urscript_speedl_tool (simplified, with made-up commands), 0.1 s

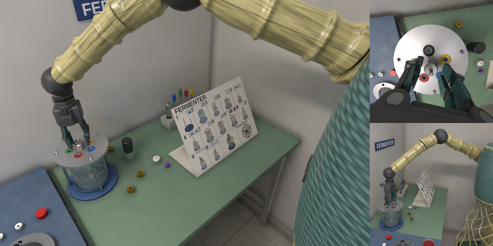R -393 563 674, 0 100 -1, 96 0 29, 46. Base. Camera 784, -1 59 80, 100 2 0

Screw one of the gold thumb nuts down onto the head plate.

speedl(in_tool([-0.042, 0.056, -0.151, 0.00, 0.01, -0.49]), a=5)
rq_move(150)
set_base([0.000, 0.000, 0.00])
